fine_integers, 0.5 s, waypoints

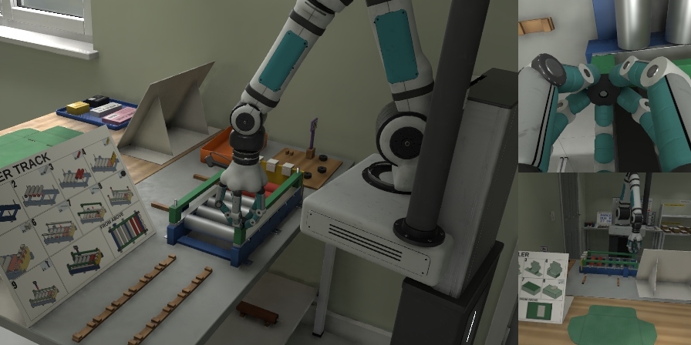R 355 143 120, 0 0 -100, -78 -62 0, 23, tips 0 -20 146, 19 -5 146, 11 15 146, -12 15 146, -20 -6 146. Base. Camera -289 1046 756, 51 -75 -42, -81 -58 7
35528,14334,11955,-28269,13592,-18,2285,0,-2019,14582,1874,-549,14574,1116,1503,14596,-1196,1524,14621,-2007,-591,14642,0,0,0

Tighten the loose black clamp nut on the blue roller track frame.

35535,14375,12055,-30014,9175,-7,2933,0,-2427,14581,2242,-702,14545,1409,1862,14588,-1416,1878,14567,-2338,-709,14619,10,-3,-1
